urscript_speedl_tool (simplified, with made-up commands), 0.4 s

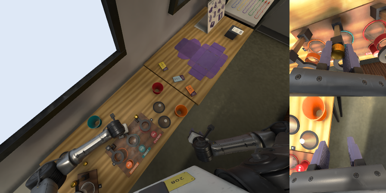R 316 734 40, 23 83 50, 91 0 -42, 40. L -149 780 54, 0 100 0, 94 0 34, 26. Base. Head -20 69. Camera 963, 0 93 36, 100 0 0

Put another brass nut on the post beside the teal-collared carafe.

right: speedl(in_tool([0.000, 0.000, 0.000, 0.00, 0.00, 0.00]), a=5)
right: rq_move(147)
left: speedl(in_tool([0.000, -0.002, 0.000, 0.01, 0.00, 1.40]), a=5)
left: rq_move(255)
set_base([0.000, 0.000, 0.000])
set_head([0.00, 0.00])
